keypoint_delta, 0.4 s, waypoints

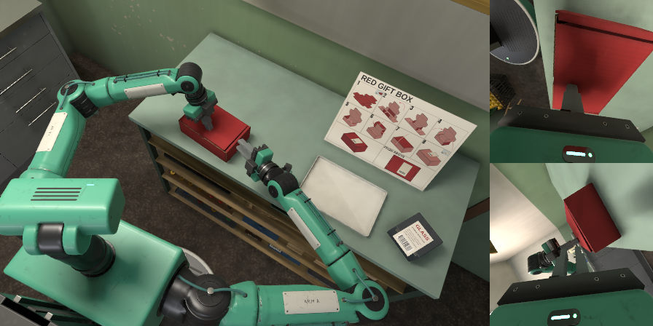R 37 941 558, -59 20 78, -15 92 -35, 16. L -76 967 649, 24 95 -18, 59 0 80, 0. Base. Camera 1060, 5 88 46, 100 -5 0

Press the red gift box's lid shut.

R500500500 L500508499500500501500500501 B500500500
